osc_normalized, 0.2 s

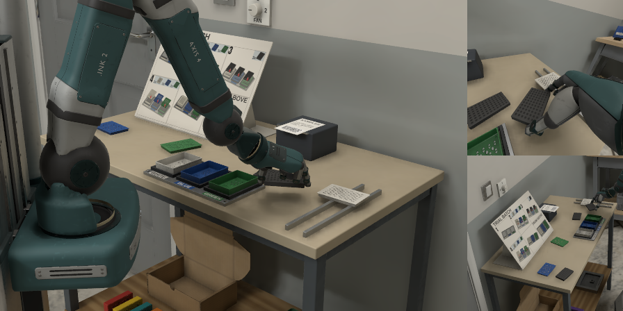R 455 229 51, 12 56 -82, 98 -20 0, 58, tips 15 -3 125, 15 96 127, 6 45 64. Base. Camera 248 -1015 581, 7 93 -35, 100 -8 0

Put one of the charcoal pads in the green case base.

[-0.065, 0.044, 0.133, -0.114, 0.011, 0.125, 0.11, 0.000, 0.000, 0.000, 0.000, 0.000, 0.000, 0.000, 0.000, 0.000, 0.000, 0.000, 0.000]
